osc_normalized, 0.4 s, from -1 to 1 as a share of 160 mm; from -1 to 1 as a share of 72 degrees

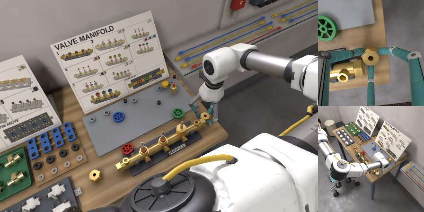R 393 -527 21, 0 0 -100, -54 -84 0, 31, tips 0 -22 199, 19 11 199, -19 11 199. Base. Camera 10 -193 769, 55 -20 -81, -38 -92 -3

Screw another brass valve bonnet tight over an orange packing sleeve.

[0.007, 0.005, 0.002, 0.000, 0.000, 0.000, 0.82, 0.000, 0.000, 0.000, 0.000, 0.000, 0.000, 0.000, 0.000, 0.000, 0.000, 0.000, 0.000]
